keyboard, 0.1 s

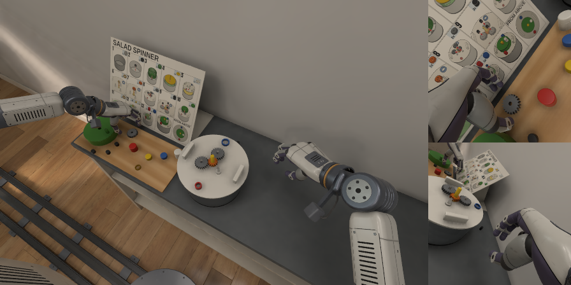R 178 555 289, -18 94 30, -48 -35 81, 27, tips 15 26 124, 24 68 126, 6 68 125, -9 40 66, -21 39 60. L -348 699 544, 0 100 -1, -81 0 -59, 61, tips 15 -9 124, 24 -85 126, 6 -85 125, -10 -40 66, -21 -39 59. Base. Camera 753, -2 83 55, 100 2 0

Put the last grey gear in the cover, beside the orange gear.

R> x1 L> d1 f10 x6 thumb 0 -5 0 index 0 4 0 middle 0 5 0
